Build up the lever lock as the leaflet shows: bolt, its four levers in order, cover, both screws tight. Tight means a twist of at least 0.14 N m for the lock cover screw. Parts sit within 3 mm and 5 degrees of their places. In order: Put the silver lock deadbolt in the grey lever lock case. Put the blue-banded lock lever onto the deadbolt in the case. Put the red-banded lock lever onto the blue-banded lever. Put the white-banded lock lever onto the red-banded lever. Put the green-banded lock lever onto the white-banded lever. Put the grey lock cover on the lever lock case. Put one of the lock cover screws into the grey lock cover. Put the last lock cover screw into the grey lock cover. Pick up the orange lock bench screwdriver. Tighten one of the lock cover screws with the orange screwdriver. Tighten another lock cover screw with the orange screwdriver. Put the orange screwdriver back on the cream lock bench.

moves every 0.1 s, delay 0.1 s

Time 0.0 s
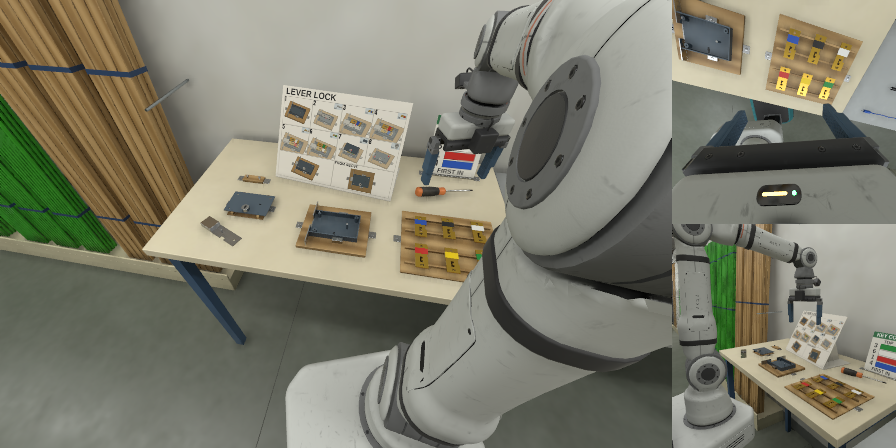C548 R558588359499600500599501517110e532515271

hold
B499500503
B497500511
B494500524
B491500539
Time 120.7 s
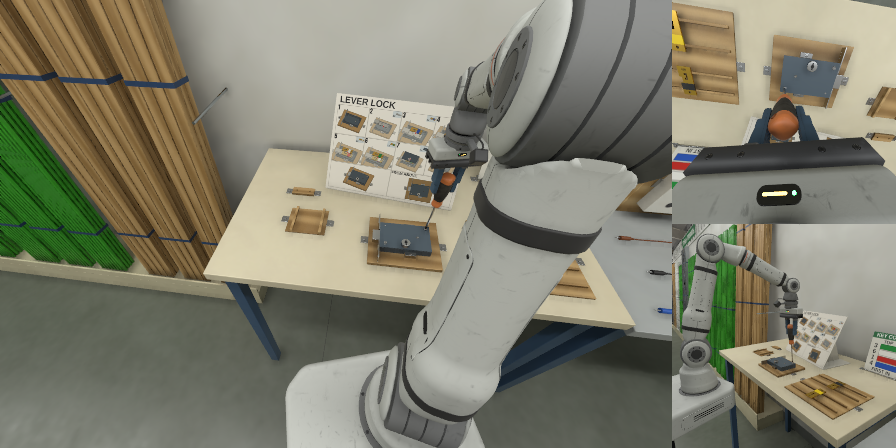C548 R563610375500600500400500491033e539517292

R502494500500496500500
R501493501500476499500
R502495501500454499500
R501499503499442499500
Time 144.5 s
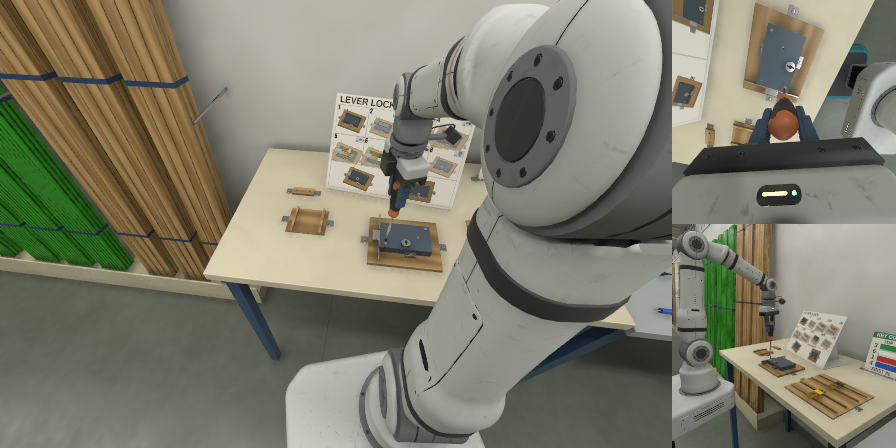C548 R534608364500600500526500403033e532515278

R498500500500439500500
R496500499500439499500
R496500501499439499500
R497500501499440499500
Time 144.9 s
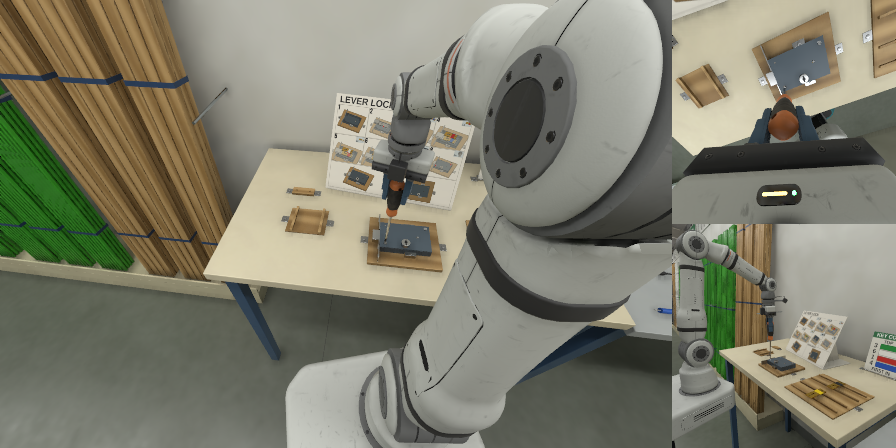C548 R533608365500600501595500469033e532515278

R499499500499440500500
R499499497500439500500
R498499497500439500500
R497500497500439499500
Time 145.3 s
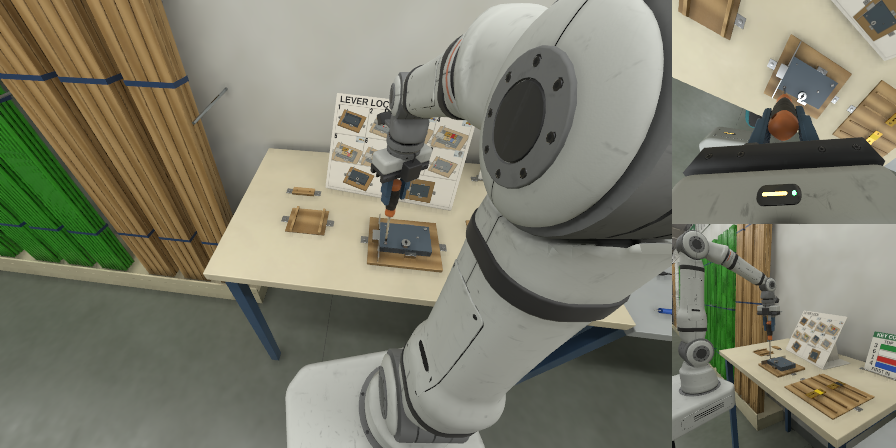C548 R532608364500600500590500544033e532515278

R498500499499439499500
R499500498499439499500
R501500496500439500500
R501500496500443500500
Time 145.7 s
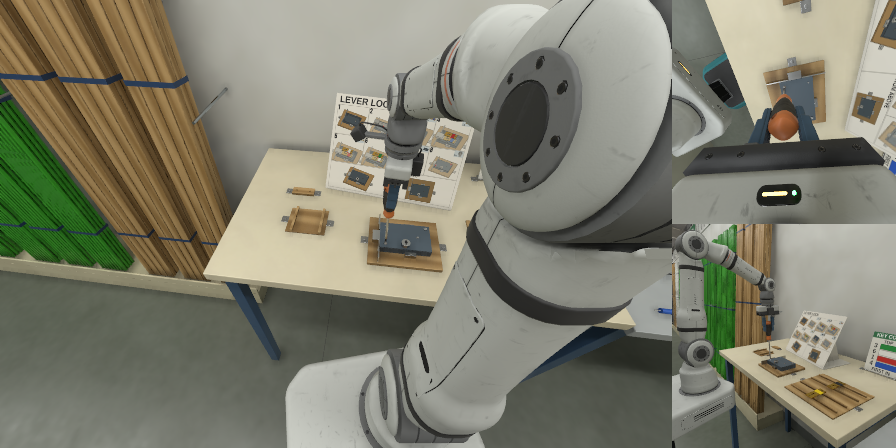C548 R531608363500600500513500599033e532515277

R501501498500464500500
R501504500500488500500
R500505501500509500500
R499504501500523500500
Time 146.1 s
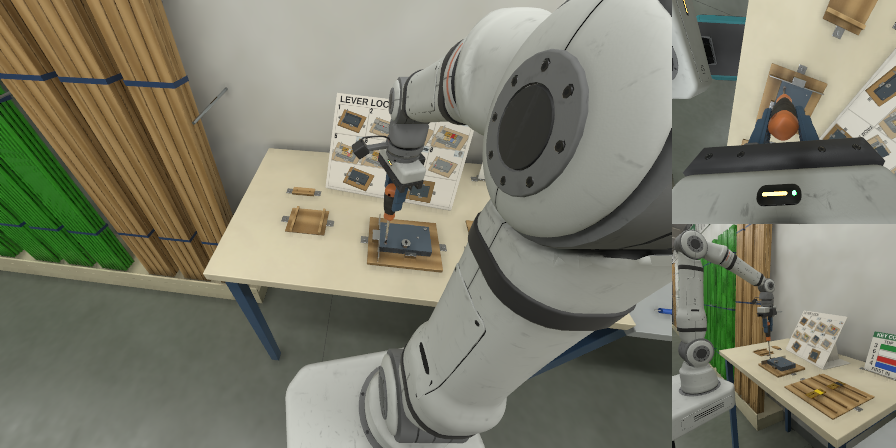C548 R532609363500600500472500596033e532515276

R499502502500539500500
R499502503500551500500
R500502503500557500500
R501502502501559501500
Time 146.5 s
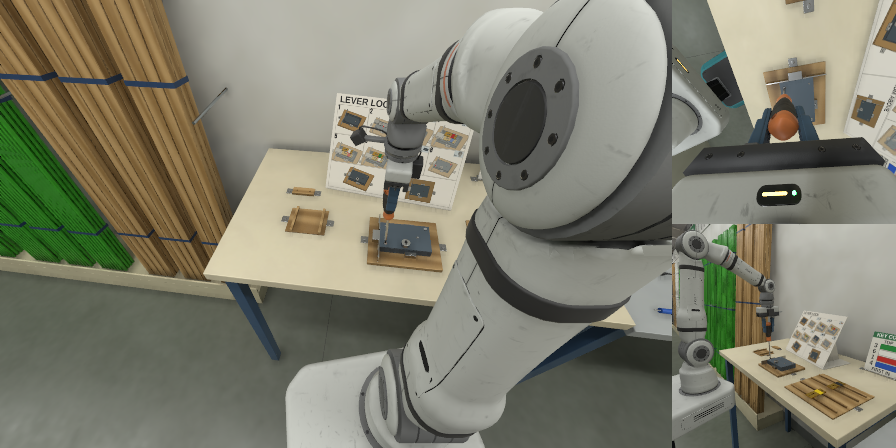C548 R531610364500600500531500595033e532515278

R502502502501559501500
R502502503500559501500
R503502502500559501500
R502502502500559500500
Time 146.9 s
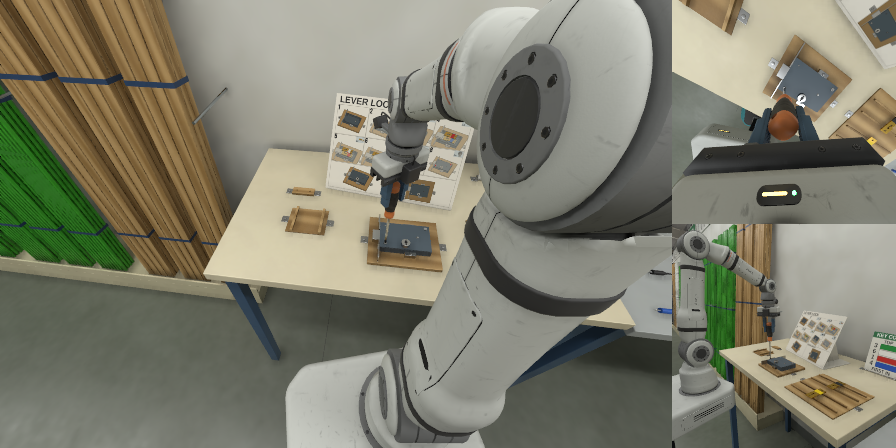C548 R532610365500600500591500541033e532515279

R502502500501559500500
R502502500501559500500
R503502499501559501500
R503502499501560501500
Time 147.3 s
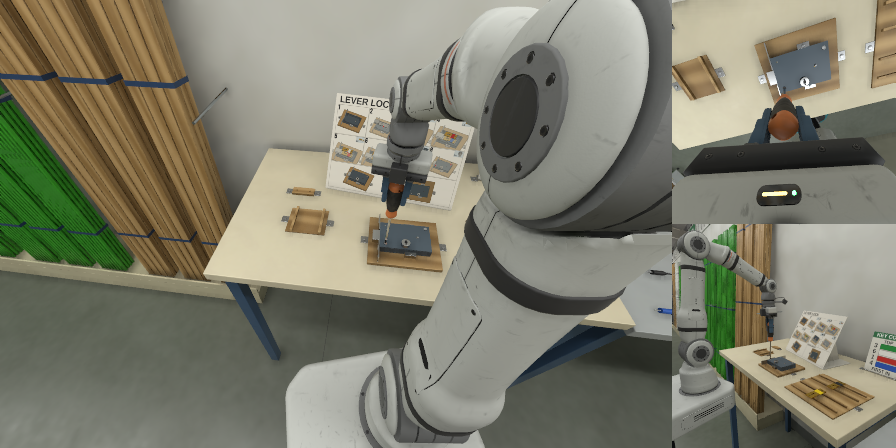C548 R533610365501600500591499459033e532515279

R503502498501560501500
R503502498501559501500
R502502497501559501500
R500502499500559500500
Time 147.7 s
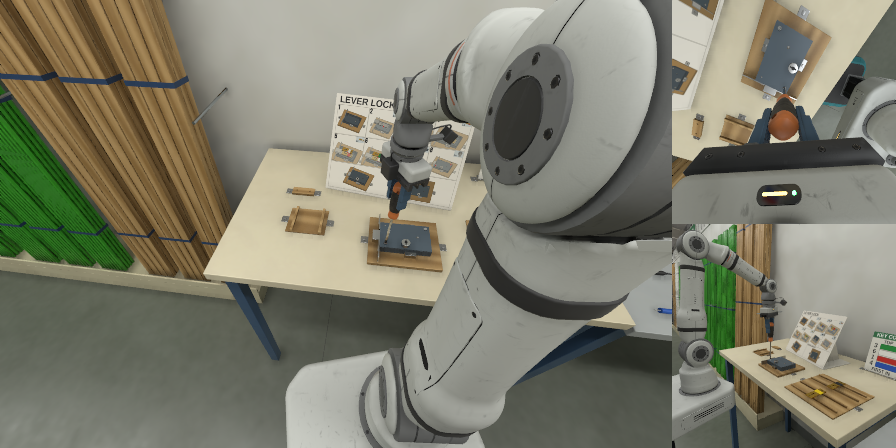C548 R534610364500600500530500405033e532515278

R500502498500559500500
R500502499500559500500
R499502498501559500500
R499502497501559500500
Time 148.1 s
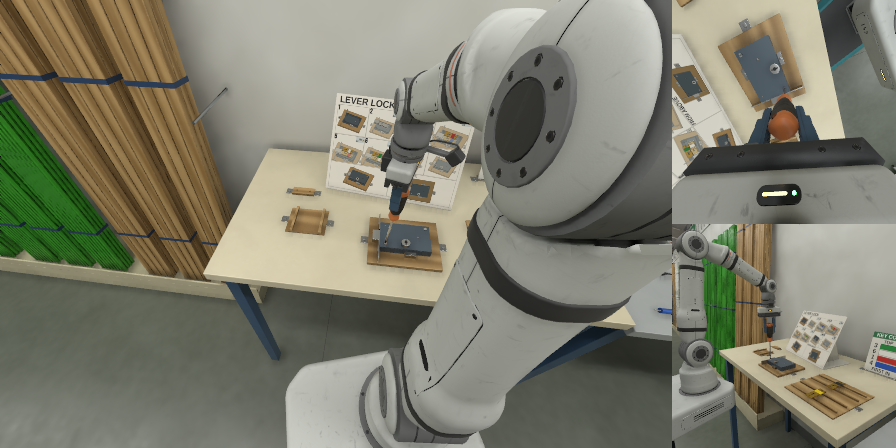C548 R534610363500600500458500409033e532515278

R498502498501559500500
R498502498501556500500
R499502500500536500500
hold
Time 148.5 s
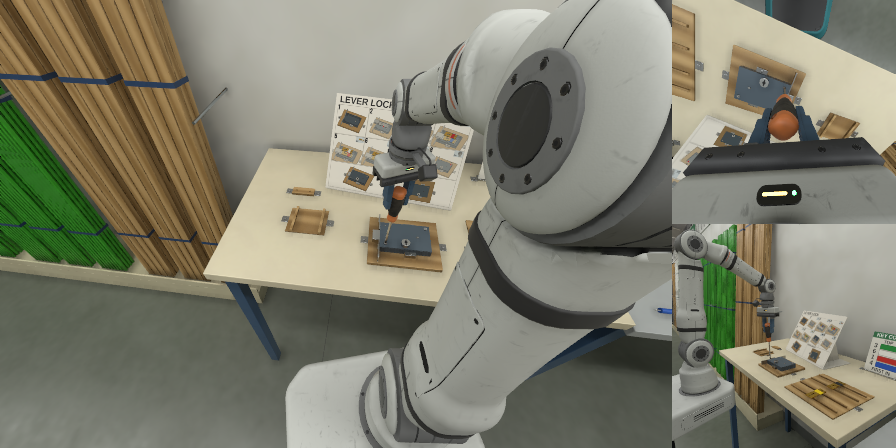C548 R533610362500600500403500476033e532515277

R501502500500503500500
R500502500
hold
hold
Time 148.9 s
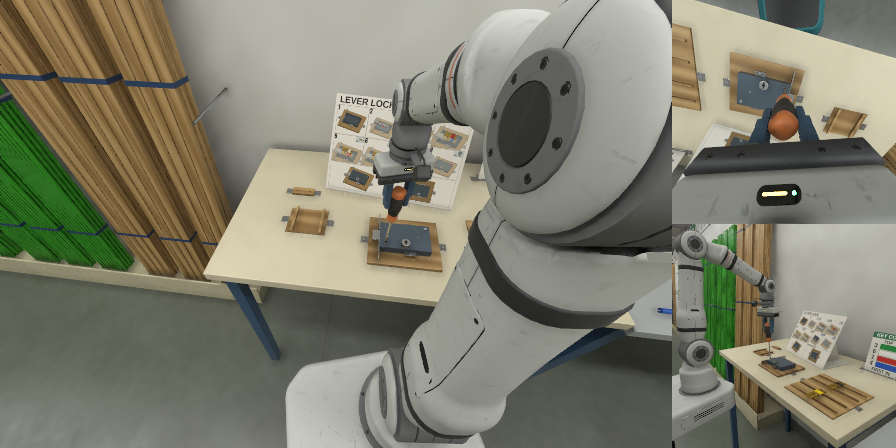C548 R533610362500600500402500481033e532515277

R500498500
R501494501500496500500
R502494501500476500500
R502496501500454500500
R502499501500442500500
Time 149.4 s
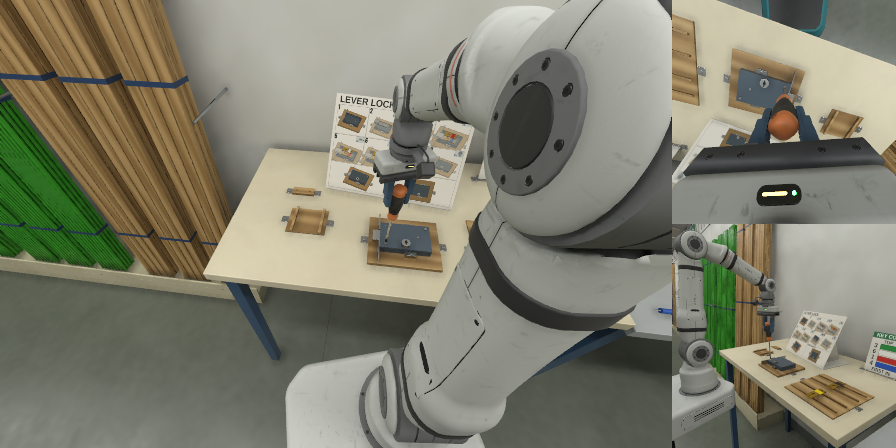C548 R534608362500600500405500468033e532515276

R502500502500440500500
R502500502500439500500
R500500502500439499500
R498499504499439499500
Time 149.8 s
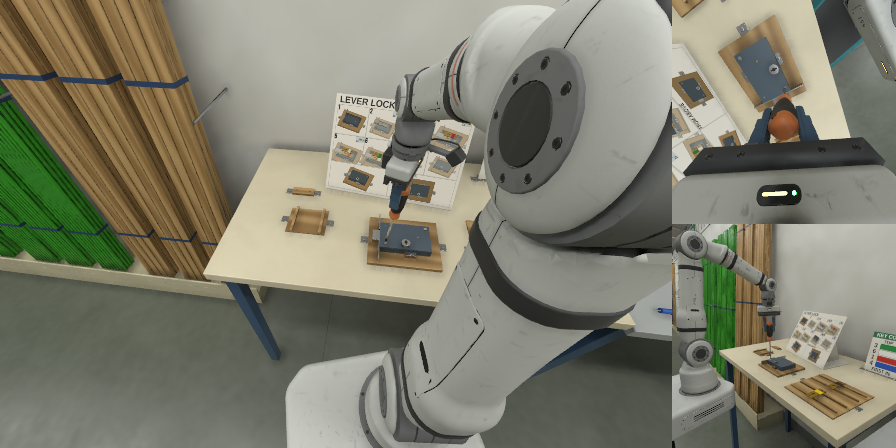C548 R534608363500600500462500408033e532515277

R498499503499439499500
R499500503499440500500
R499500501500440500500
R498500501500439500500
